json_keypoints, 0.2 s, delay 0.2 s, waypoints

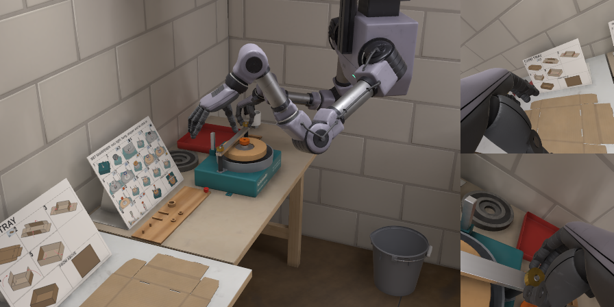R 387 -419 186, 1 1 -100, 70 -71 0, 22, tips 15 27 124, 22 63 125, 5 64 125, -12 42 56, -28 40 51. L 592 425 527, 0 0 -100, -100 0 0, 96, tips 15 12 123, 26 -105 124, 5 -106 125, -16 -106 122, -40 -102 103. Base. Camera 725 1995 1202, -10 -90 -43, -99 12 -1
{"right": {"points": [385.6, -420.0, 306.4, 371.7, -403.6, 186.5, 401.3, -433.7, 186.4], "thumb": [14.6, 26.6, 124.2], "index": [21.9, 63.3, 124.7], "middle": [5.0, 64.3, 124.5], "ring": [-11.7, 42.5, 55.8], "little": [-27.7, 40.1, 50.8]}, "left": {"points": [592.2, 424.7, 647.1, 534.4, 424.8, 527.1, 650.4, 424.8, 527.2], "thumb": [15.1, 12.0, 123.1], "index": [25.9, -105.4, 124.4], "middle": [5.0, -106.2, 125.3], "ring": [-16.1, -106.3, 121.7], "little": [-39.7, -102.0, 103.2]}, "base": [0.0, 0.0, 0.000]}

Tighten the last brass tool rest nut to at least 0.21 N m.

{"right": {"points": [387.3, -420.1, 306.3, 389.1, -406.9, 186.3, 386.1, -433.4, 186.3], "thumb": [17.7, 47.4, 118.2], "index": [20.9, 55.2, 122.7], "middle": [5.0, 55.4, 121.0], "ring": [-11.5, 41.5, 56.6], "little": [-27.3, 39.4, 51.4]}, "left": {"points": [592.6, 424.7, 646.8, 534.6, 424.7, 526.8, 650.6, 424.7, 526.8], "thumb": [15.0, 12.0, 123.1]}, "base": [0.2, 0.4, 0.000]}
